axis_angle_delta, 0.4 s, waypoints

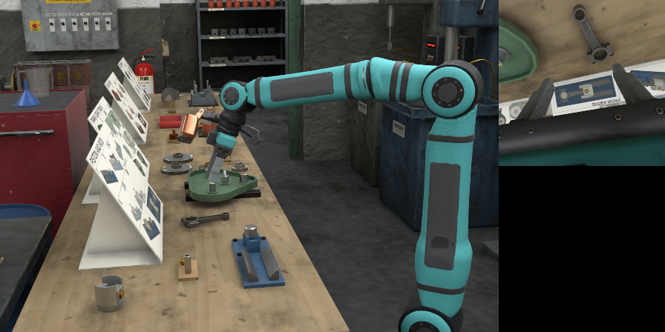R 602 274 134, 20 30 -93, -83 55 0, 85. Base. Camera -698 1214 603, 74 -61 -27, -64 -77 -2

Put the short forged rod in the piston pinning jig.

position: 0.0 6.8 -4.6; rotation: 0.36 -0.17 0.92 17.1; gripper: 8.2
base: 0.0 0.0 0.0
